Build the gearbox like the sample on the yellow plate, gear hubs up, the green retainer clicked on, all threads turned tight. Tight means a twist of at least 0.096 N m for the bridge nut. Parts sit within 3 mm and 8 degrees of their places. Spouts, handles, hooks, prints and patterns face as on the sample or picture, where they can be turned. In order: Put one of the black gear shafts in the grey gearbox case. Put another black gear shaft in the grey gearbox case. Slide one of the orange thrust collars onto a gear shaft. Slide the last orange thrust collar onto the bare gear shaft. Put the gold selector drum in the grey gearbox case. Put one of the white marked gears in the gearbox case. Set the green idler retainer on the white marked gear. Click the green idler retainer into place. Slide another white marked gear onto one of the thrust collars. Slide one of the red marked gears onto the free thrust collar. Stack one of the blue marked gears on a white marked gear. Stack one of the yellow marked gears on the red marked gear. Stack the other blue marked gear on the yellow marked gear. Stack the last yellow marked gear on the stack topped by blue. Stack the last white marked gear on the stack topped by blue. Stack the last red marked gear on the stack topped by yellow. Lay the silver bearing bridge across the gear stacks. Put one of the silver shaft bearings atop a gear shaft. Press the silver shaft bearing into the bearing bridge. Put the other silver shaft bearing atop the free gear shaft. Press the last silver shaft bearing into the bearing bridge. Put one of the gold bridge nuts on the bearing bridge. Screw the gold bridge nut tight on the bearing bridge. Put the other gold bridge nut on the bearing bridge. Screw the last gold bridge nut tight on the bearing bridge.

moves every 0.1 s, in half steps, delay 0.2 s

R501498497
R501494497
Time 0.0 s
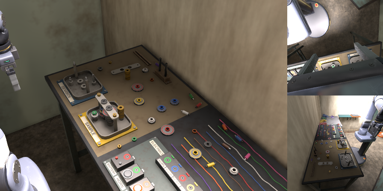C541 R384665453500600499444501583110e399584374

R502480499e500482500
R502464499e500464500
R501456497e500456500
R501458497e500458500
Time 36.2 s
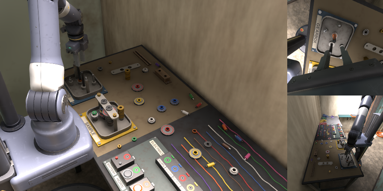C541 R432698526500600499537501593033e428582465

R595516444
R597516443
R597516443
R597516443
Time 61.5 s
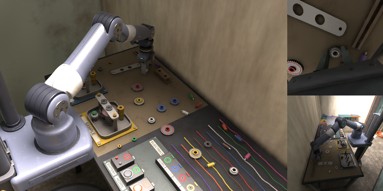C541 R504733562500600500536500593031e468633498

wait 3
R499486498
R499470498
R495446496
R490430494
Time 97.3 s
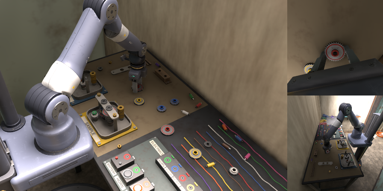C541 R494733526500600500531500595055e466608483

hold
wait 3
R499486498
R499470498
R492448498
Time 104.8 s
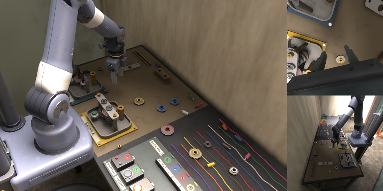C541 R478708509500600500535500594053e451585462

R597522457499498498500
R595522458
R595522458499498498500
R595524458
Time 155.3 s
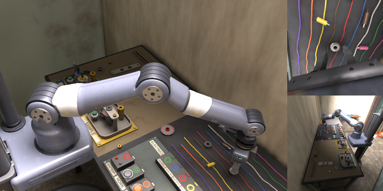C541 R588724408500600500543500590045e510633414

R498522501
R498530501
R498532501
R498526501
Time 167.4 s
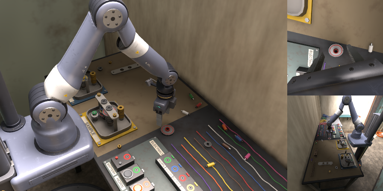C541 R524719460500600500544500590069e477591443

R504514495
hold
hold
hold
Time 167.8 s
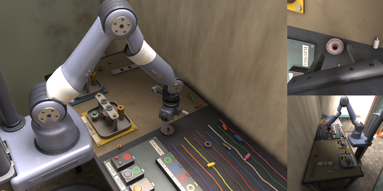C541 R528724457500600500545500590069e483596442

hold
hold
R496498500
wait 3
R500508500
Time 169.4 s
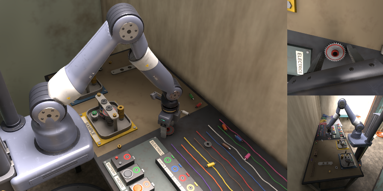C541 R528733457500600500545500590069e488601443

R500500500500500500460
R499500498499500498460
hold
hold
R499498498500498500460
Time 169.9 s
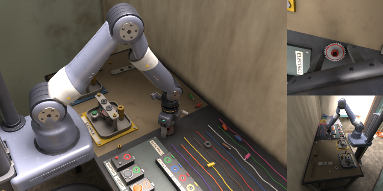C541 R528733457500600500545500589069e488601444

R499498498500498500460
R500498500500500500490
R500498500500500500490
R499498498500500500490
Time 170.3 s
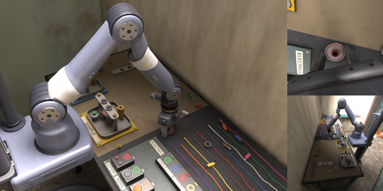C541 R528733457500600500544500590055e488601444

hold
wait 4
R498486501
R498470501
R489448506
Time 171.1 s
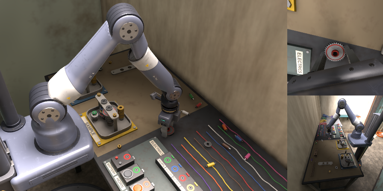C541 R528733457500600499544500590055e487601443

R477434512
R452438528
R431452544501498502500
R418462554
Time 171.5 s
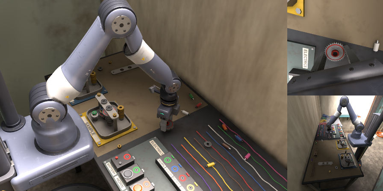C541 R525721459501600499544500590055e478592443

R412464556
R409466558502498499500
R411466559
R413466558501498502500
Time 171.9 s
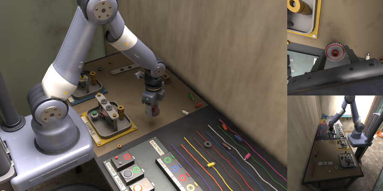C541 R507713471500600500543500590055e463584447

R412468556
R410468557501498502500
R410468557
R411470559501498502500
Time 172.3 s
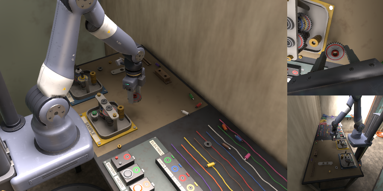C541 R487706484501600500542500591055e450579449

R410474560
R408480561501498502500
R410486560
R408490561500498500500
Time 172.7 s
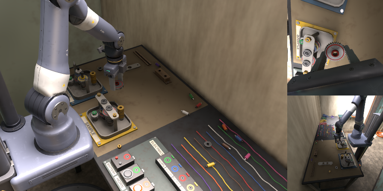C541 R468701496501600500540500591055e439577450

R406492562
R408494561501498502500
R408496561
R418502554501498502500
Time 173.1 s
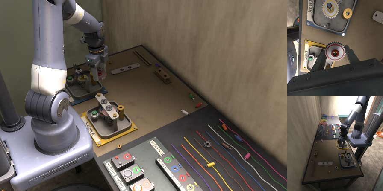C541 R448699509501600499539500592055e432578455

R428508548
R452516533
R478520514
R494512506
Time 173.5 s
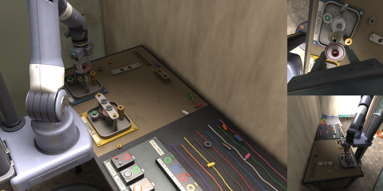C541 R431700521501600499538500593055e427581463

R498504501
R502500499500498500500
R501498497
hold
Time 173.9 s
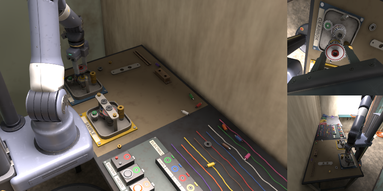C541 R429703522500600500538500593055e427582465

hold
hold
R504498498
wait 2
R501498497
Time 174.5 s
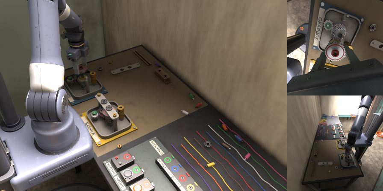C541 R430703522500600499537500593055e427582465

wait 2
R501504497500502500500
R498510496
R499516498
R501518497
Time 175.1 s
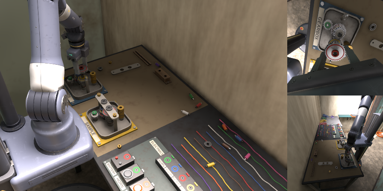C541 R430703522500600499538500593055e427582465

R501520497
R501524497
R501524497
R501522497
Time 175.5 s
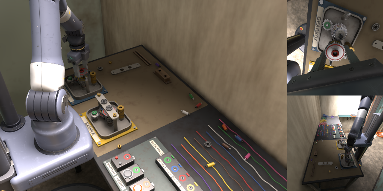C541 R430707522500600499538500592055e427584468

R499518498
R499514498
hold
hold
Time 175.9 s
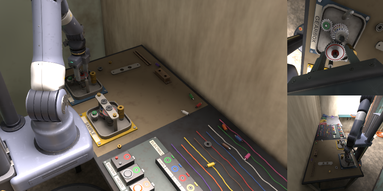C541 R430713522500600499538500592055e427586472

R502502499500500500510
R502502499500500500508
hold
hold
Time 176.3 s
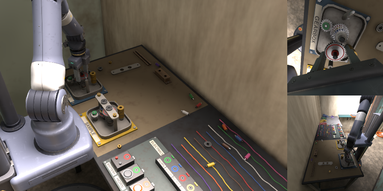C541 R430713522500600499538500592061e427586472

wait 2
R501486497
R501472497
R501450497
R503436501500500500484
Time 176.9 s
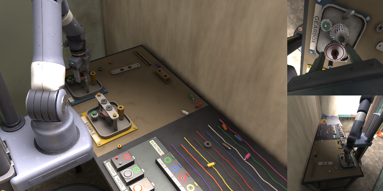C541 R430712522500600499538500592063e427585471

R512444509500494500500
R524464519500488500500
R537492530500482500500
R548512538500480500500
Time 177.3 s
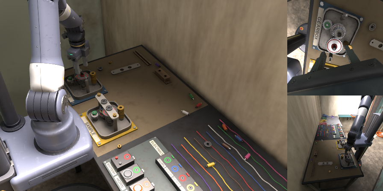C541 R431700523500600500535500594047e428582464

R549520540500480500500
R549522540502478499500
R546522539502474499500
R550522541500468500500
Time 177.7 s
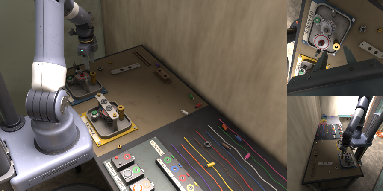C541 R441703532500600499521501598047e433587472

R557526547500466500500
R562532553502464499500
R566534555502464499500
R567532557500466500500
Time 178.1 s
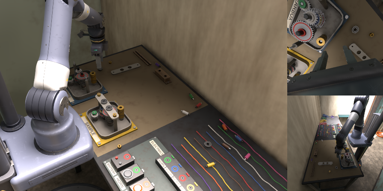C541 R452709542500600500497500600047e439595482

R567532557502466499500
R563532554502464499500
R553528544502466499500
R542524536502470499500
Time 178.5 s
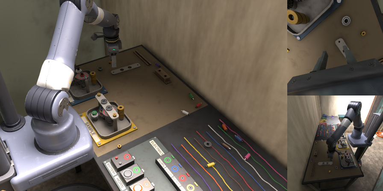C541 R467716555500600500471500596047e448608492

R536522528500478500500
R528524523500488500500
R519524515502494499500
R510522506
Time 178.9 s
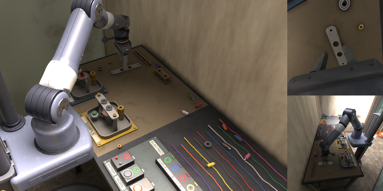C541 R476722563500600499452500588047e453618497

R503512501
R500502500
hold
hold
